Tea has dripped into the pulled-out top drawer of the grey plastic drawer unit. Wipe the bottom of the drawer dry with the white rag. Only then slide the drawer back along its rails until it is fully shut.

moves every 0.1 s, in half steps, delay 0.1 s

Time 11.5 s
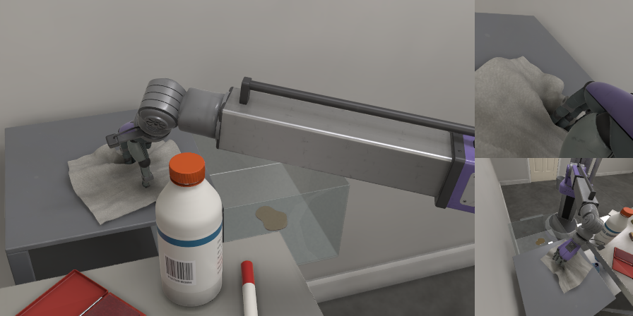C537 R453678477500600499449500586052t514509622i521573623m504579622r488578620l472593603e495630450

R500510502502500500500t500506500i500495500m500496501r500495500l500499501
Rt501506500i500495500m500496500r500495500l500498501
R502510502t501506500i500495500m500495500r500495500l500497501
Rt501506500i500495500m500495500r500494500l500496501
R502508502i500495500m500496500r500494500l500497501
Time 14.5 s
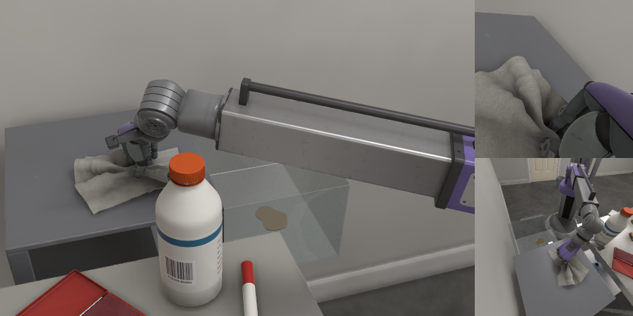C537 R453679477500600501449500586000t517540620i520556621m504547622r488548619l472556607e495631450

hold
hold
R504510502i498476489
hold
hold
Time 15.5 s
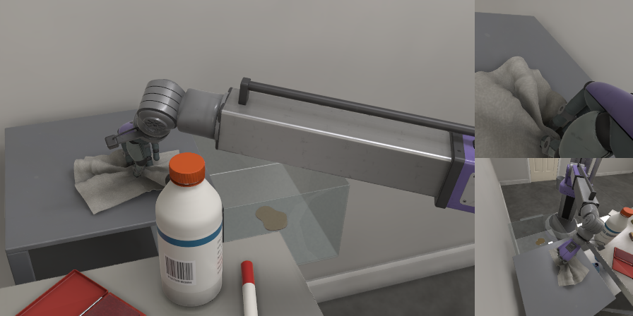C537 R453677477500600500449500586000t518542620i521557622m503547622r488547619l472549606e495630450

R504456502e502458502
R504444500e502448500
R504442500e500448500
R502452500e500456500
R502464502e500466500
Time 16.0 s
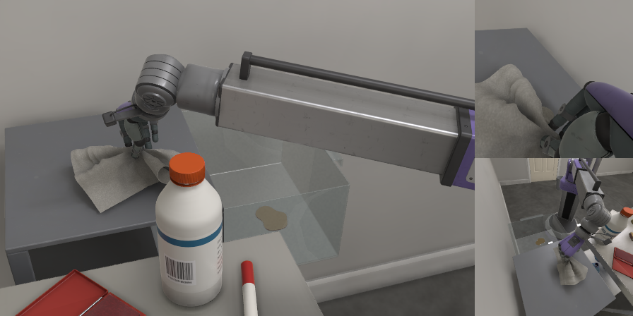C537 R453665477500600500449500586000t518542620i521557622m503547622r488547619l472549606e495617450

R502464502e500466502
R502460500e500462500
R502458500e500460500
R502454500e500456500
R504452502e500454502
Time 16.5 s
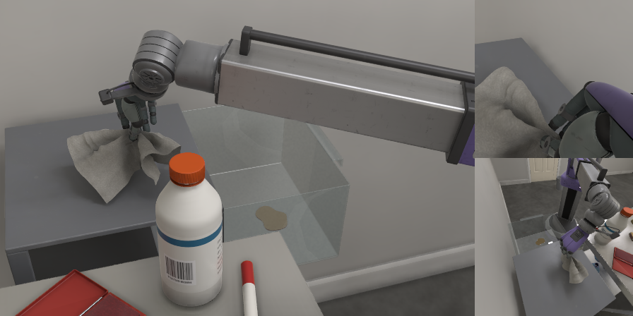C537 R453654477500600500449500586000t518542620i521557622m503547622r488547619l472549606e495607450

R504452502e500454500
R502454500e500456500
R502450500e498454500
R502452500e498456500
R504456502e500458502
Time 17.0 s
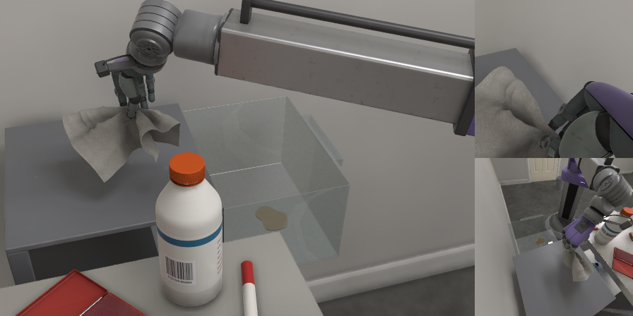C537 R453642477500600500449500586000t518542620i521557622m503547622r488547619l472549606e495595450

R504458502e500460502
R502460502e500462502
R502472500e498474500
R502484500
hold
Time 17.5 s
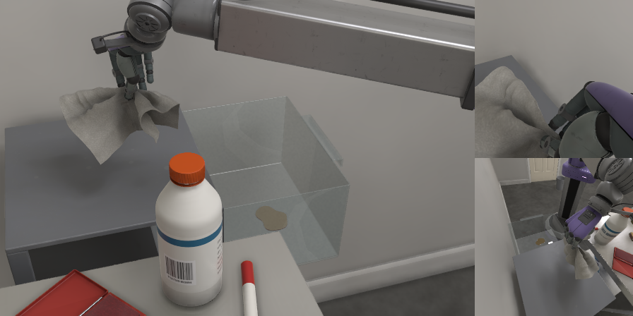C537 R453635477500600500449500586000t518542620i521557622m503547622r488547619l472549606e495587450

hold
hold
hold
hold
hold
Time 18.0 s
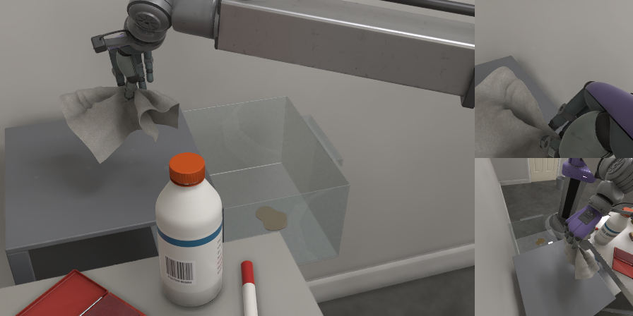C537 R453635477500600500449500586000t518542620i521557622m503547622r488547619l472549606e495587450

hold
R506496502
R523500509498500500500
R543504519498502500500
R566508530496504500500
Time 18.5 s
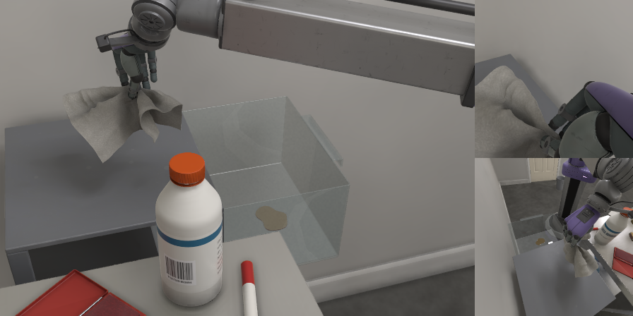C537 R459636480500600499450501586000t518542620i521557622m503547622r488547619l472549606e499587452

R585512537496504498500
R595514542494504498500
R599516544494504498500
R601518546496504496500
R599520546496504496500
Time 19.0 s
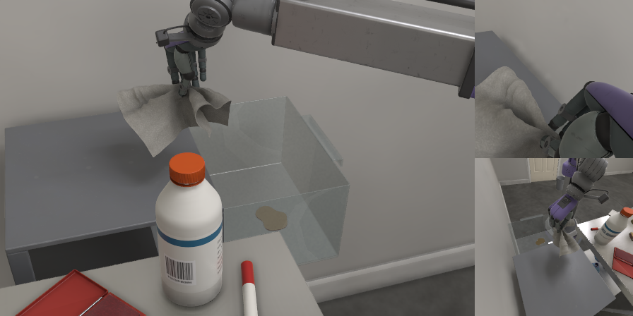C537 R484641490502600495453505588000t518542620i521557622m503547622r488547619l472549606e521591461

R597528546494504498500
R595536546494506498500
R589544544496506496500
R581550543496504496500
R573566539496504498500
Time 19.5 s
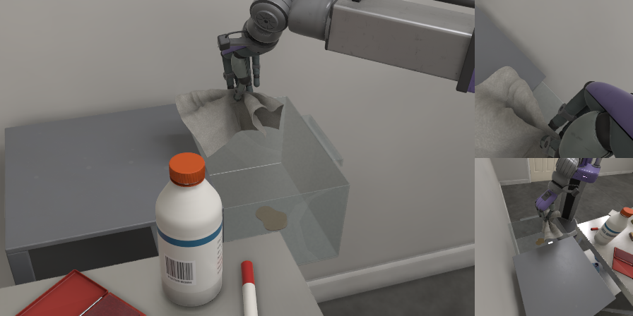C537 R505651501503599490456510589000t518542620i521557622m503547622r488547619l472549606e542599471

R562578532496504498500
R543590521
R525598510
R514604503
R510606499
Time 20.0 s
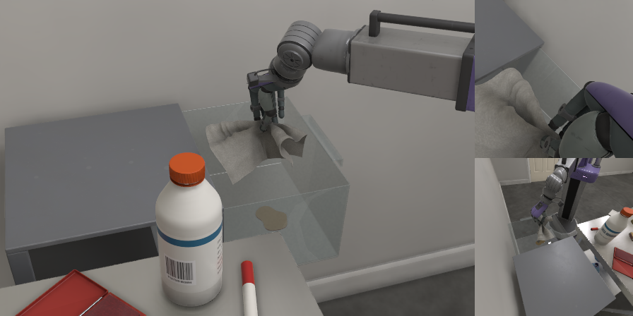C537 R515676505503599488458512590000t518542620i521557622m503547622r488547619l472549606e550620476

R508606499
R508604499
R510594499
R514582501
R514560501
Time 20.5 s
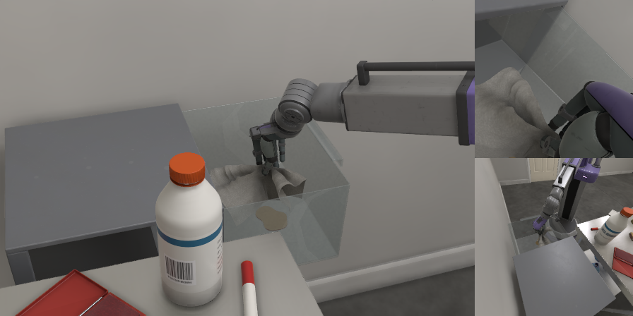C537 R517703505503599488458512590000t518542620i521557622m503547622r488547619l472549606e552642476

R510542501
R510534499
R508530501
R508528501
R508526501
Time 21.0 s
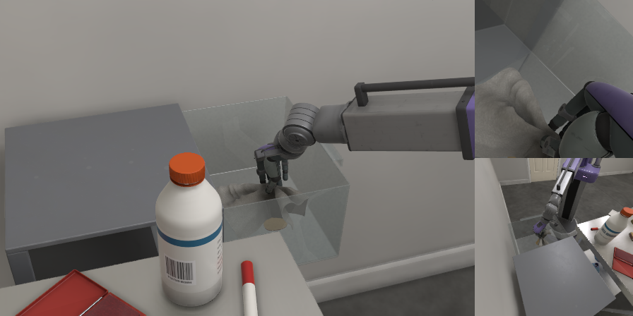C537 R519714505503599488458512590000t518542620i521557622m503547622r488547619l472549606e553651476

R508526501
R508528499
R506530500
R506528502
R506528502
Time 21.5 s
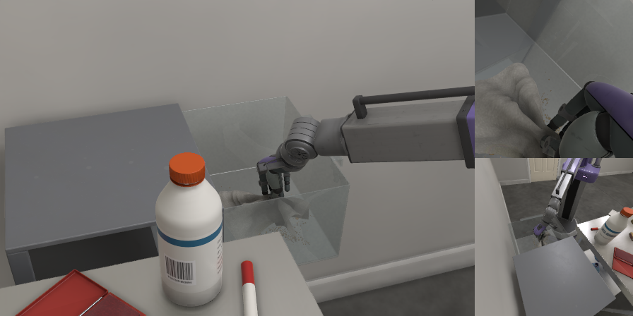C537 R521722506503599488458512590000t518542620i521557622m503547622r488547619l472549606e554658476

R506530500
R504528500
R502526502
R502516502
hold
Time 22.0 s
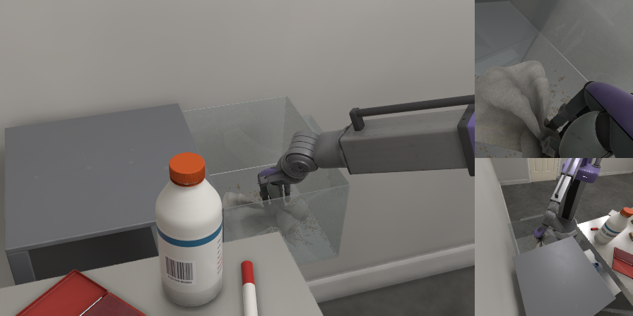C537 R521728506503599488458512590000t518542620i521557622m503547622r488547619l472549606e554664477

hold
hold
hold
hold
R502498500
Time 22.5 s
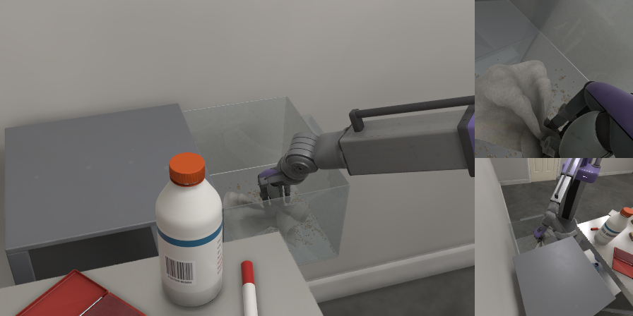C537 R521728506503599488458512590000t518542620i521557622m503547622r488547619l472549606e554664477

hold
hold
hold
R497500508
R485504523
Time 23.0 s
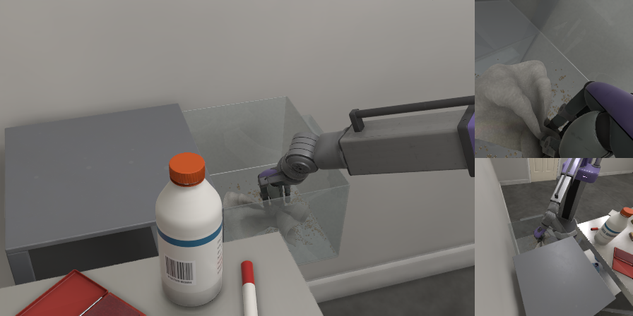C537 R521728506503599489458512590000t518542620i521557622m503547622r488547619l472549606e554664477

R476506538
R473508544
R473504546
R471500546
R471498546
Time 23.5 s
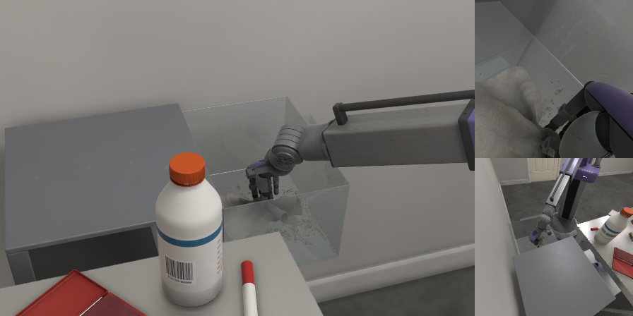C537 R513730519504599488458512590000t518542620i521557622m503547622r488547619l472549606e546666488

R471498546
R471500548504502502500
R471500546508502503500
R473500542512504505500
R472500538518506507500
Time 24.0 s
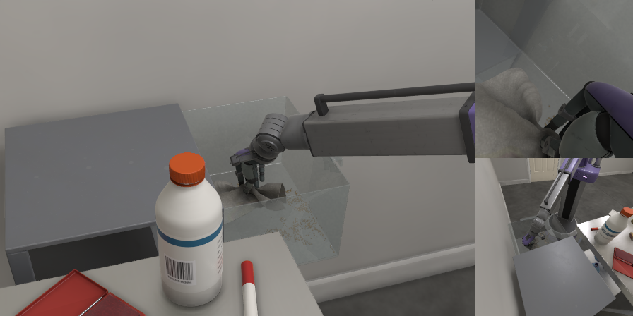C537 R506730530502600493459507591000t518542620i521557622m503547622r488547619l472549606e539668497

R475500524516504505500
R482498499502500500500
R488498475490496497500
R493500458484496497500
R495500448484496497500
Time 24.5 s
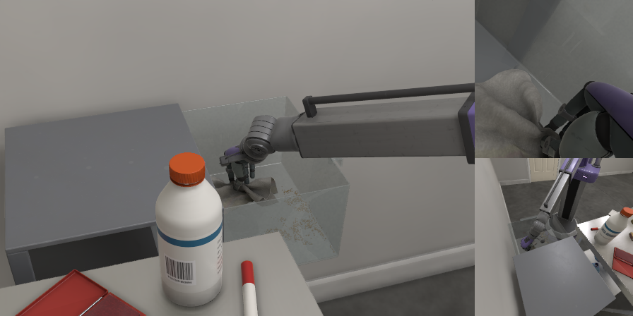C537 R501731527502600492459508591000t518542620i521557622m503547622r488547619l472549606e535669495

R496498444490496499500
R498498444494496502500
R500498444496496504500
R498500444496496506500
R498500444497494510500
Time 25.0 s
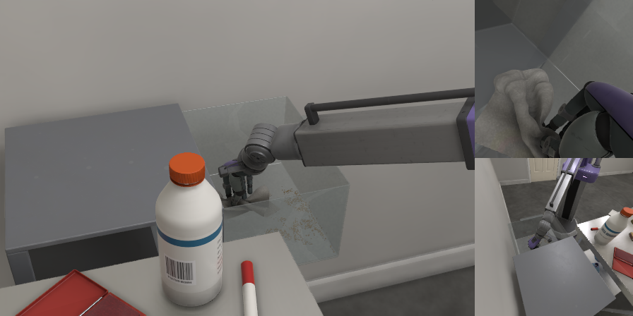C537 R500731513500599487455511589000t518542620i521557622m503547622r488547619l472549606e535668485

R498498444497494510500
R501496446495492510500
R501498446493492508500
R502500444490494507500
R507500445486494503500
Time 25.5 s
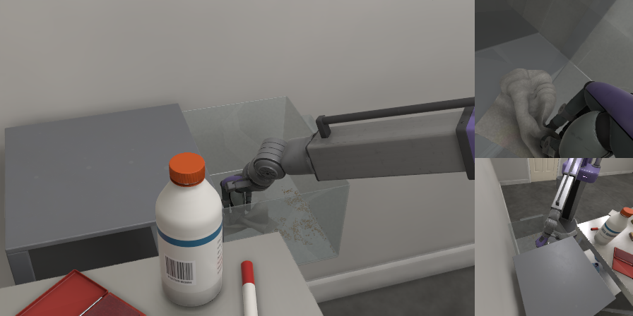C537 R499731497493598481448512585000t518542620i521557622m503547622r488547619l472549606e540668475

R511500449482494497500
R513500449478496493500
R515500451473498492500
R521500453473502490500
R529500460477508483500
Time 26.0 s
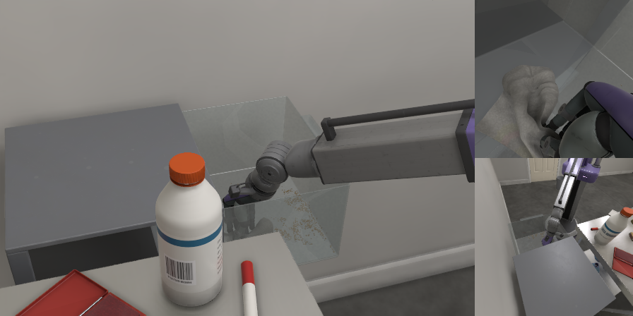C537 R502731484499593463448531580000t518542620i521557622m503547622r488547619l472549606e541666472

R540500467481514479500
R547498479486516477500
R551498489490516477500
R556498492493516478500
R556498494491514483500
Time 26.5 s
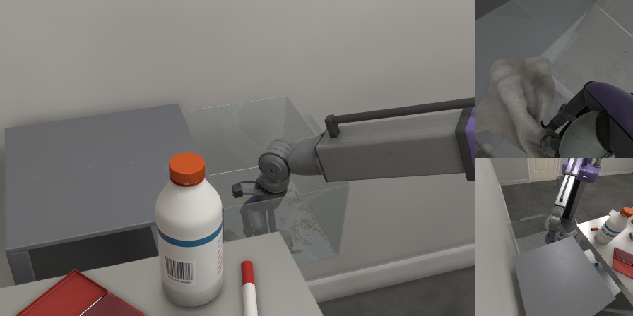C537 R515731478510587452467549581000t518542620i521557622m503547622r488547619l472549606e543664471

R556498496491508489500
R547500507496502494500
R532500524506496500500
R517498539518490505500
R505500548525484508500
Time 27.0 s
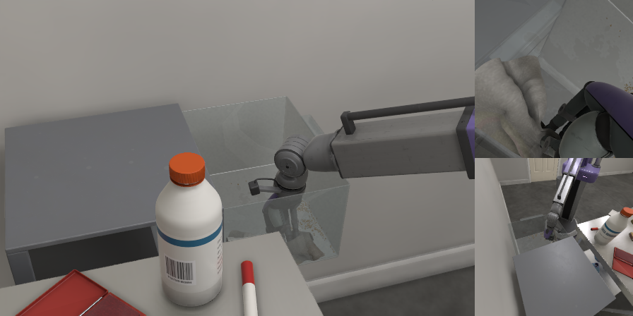C537 R525731482512588453470548582000t518542620i521557622m503547622r488547619l472549606e551663473

R497500552527484510500
R495500552527488510500
R495500552525492508500
R495500552525496508500
R495502552523498509500
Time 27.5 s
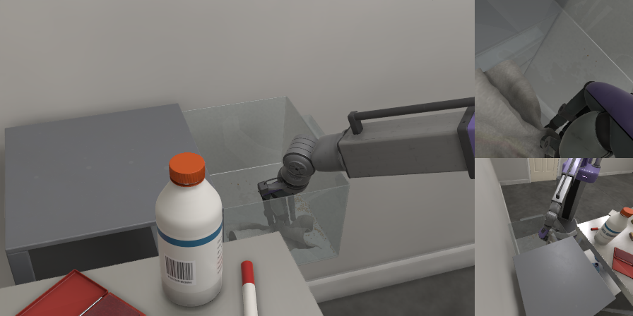C537 R523731498508597477458524588000t518542620i521557622m503547622r488547619l472549606e554665475

R495502554518502507500
R493500555516504505500
R494500557512504501500
R494502557508502499500
R494502557506502498500
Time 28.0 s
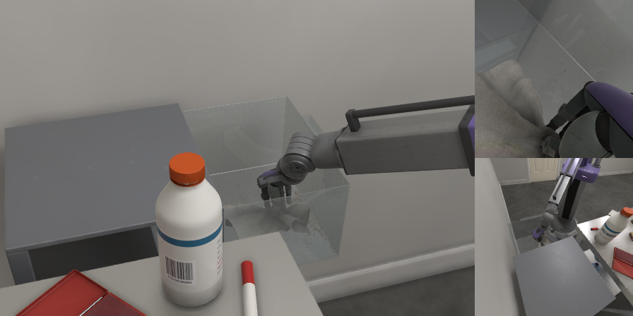C537 R522731511506599487459514590000t518542620i521557622m503547622r488547619l472549606e553667482

R494500557
R494500559502502496500
R494500557502502496500
R494500557502504496500
R493500555500502496500
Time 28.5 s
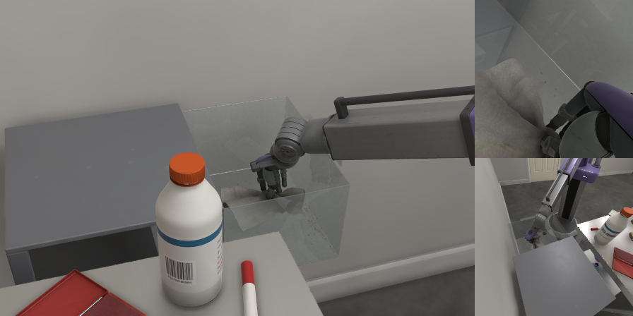C537 R520731526509599489461514591000t518542620i521557622m503547622r488547619l472549606e549667494

R493500551500502496500
R496500538
hold
R500500504
hold
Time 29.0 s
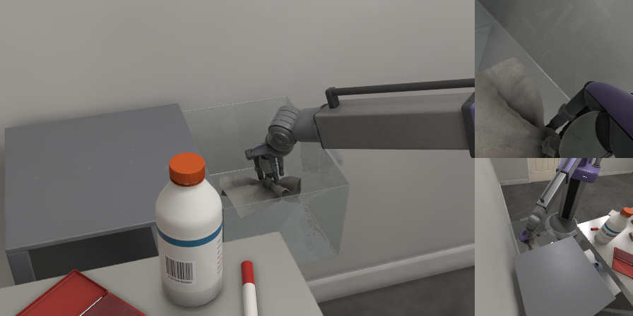C537 R519731534511599489462515591000t518542620i521557622m503547622r488547619l472549606e546667502

hold
hold
hold
hold
hold
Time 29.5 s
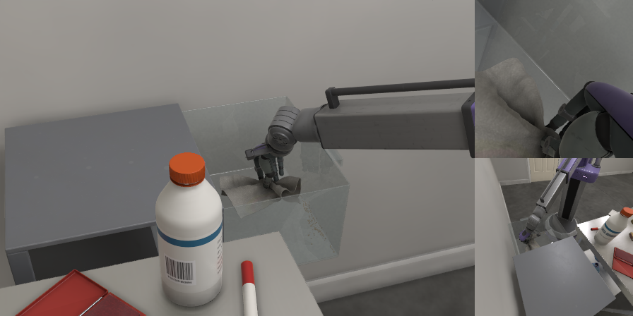C537 R519731534511599489462514591000t518542620i521557622m503547622r488547619l472549606e546667502

hold
R499500508508496497500
R495500520516488495500
R492502527524490492500
R492502529530498494500
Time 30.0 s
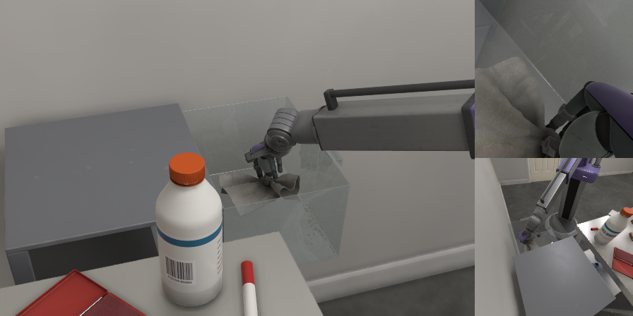C537 R519731538515599500458507590000t518542620i521557622m503547622r488547619l472549606e545669501

R496502526532508494500
R501502522528516494500
R507500516521514489500
R515500509513504481500
R520500501501492480500
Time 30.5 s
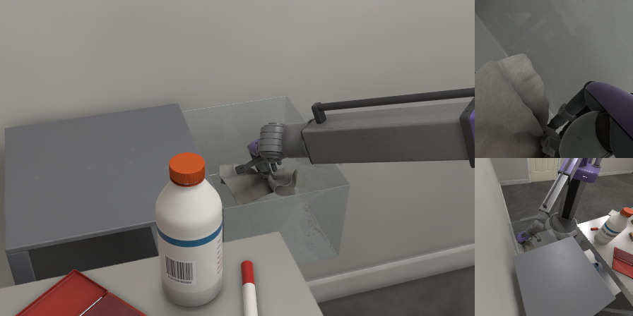C537 R520731544527594519463492592000t518542620i521557622m503547622r488547619l472549606e539674497

R522500493489484481500
R521500483479480485500
R521500477475478490500
R520498469476480494500
R520498461476480498500
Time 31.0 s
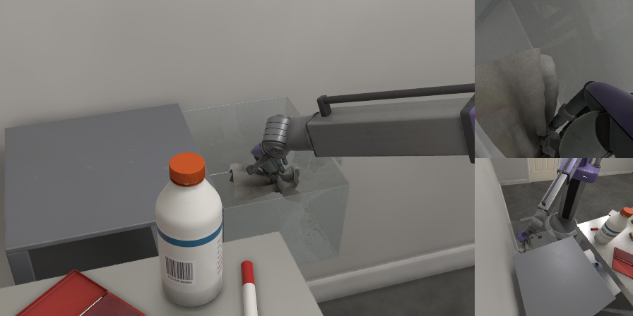C537 R525731538534594508448511585000t518542620i521557622m503547622r488547619l472549606e544669499

R517500455482486499500
R519500453490492499500
R519500451
R519500449498498498500
R517500449
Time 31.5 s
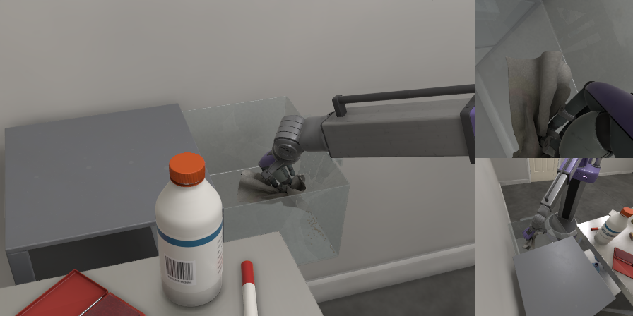C537 R529731526535594503442519579000t518542620i521557622m503547622r488547619l472549606e550667492

R517500449
R517502449
R517502449498500500500
R517502449496500500500
R519500451494502498500i499475489
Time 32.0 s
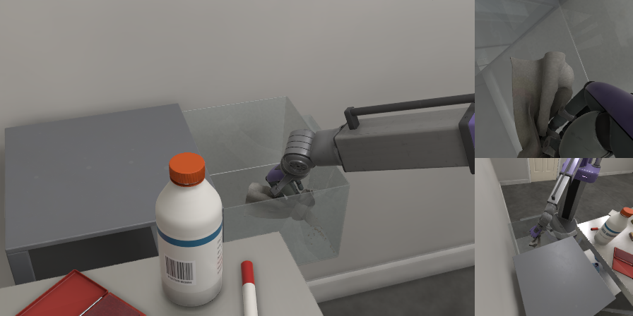C537 R534731511535594502442520579000t518542620i521557622m503547622r488547619l472549606e554666480

R519500451488502497500
R517502453480502493500
R515502455473502492500
R515502455467502490500
R515502455465502490500
